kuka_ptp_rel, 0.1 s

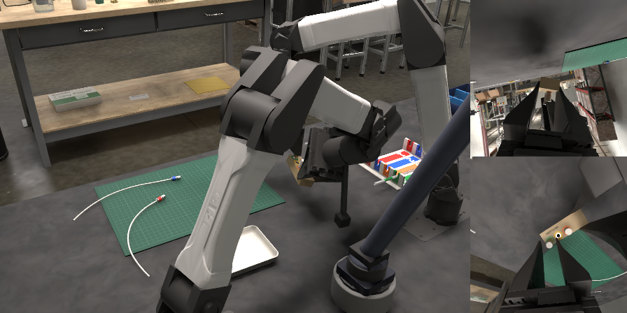R joints 34 18 90 71 87 -15, 323 -126 92, -1 6 -100, -75 66 5, 27. L joints 79 29 93 36 143 38, 258 -98 58, 83 -7 -55, 31 88 36, 31. Camera -334 463 581, 73 -46 -51, -54 -84 -1

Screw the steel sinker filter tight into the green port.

R: PTP_REL {A1 -0.08, A2 0.01, A3 -0.04, A4 0.05, A5 -0.42, A6 1.35}
R: GRIP(9.0)
L: GRIP(21.3)
